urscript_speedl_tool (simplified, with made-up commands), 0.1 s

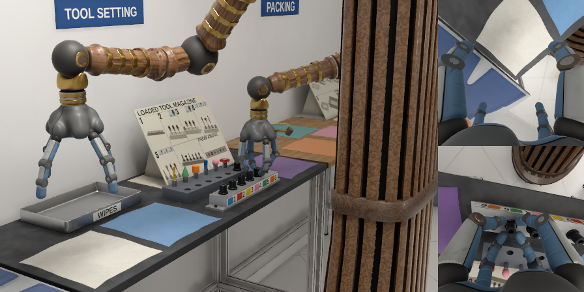R 133 582 2010, 0 100 0, -92 0 -38, 34, tips 0 -27 178, 27 0 179, 0 27 179, -27 0 179. L -332 416 1359, 0 100 0, 55 0 84, 195, tips 0 110 179, 110 0 179, 0 -110 179, -110 0 179. Base. Camera 648, 0 24 97, 100 0 0

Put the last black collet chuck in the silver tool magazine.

right: speedl(in_tool([-0.009, 0.004, -0.014, 0.00, 0.00, 0.00]), a=5)
right: rq_move(211)
right: set_thumb([0.000, 0.000, 0.000])
right: set_index([0.000, 0.000, 0.000])
right: set_middle([0.000, 0.000, 0.000])
right: set_ring([0.000, 0.000, 0.000])
left: speedl(in_tool([0.000, 0.000, 0.000, 0.00, 0.00, 0.00]), a=5)
left: rq_move(0)
left: set_thumb([0.000, 0.000, 0.000])
left: set_index([0.000, 0.000, 0.000])
left: set_middle([0.000, 0.000, 0.000])
left: set_ring([0.000, 0.000, 0.000])
set_base([0.000, 0.000, 0.00])
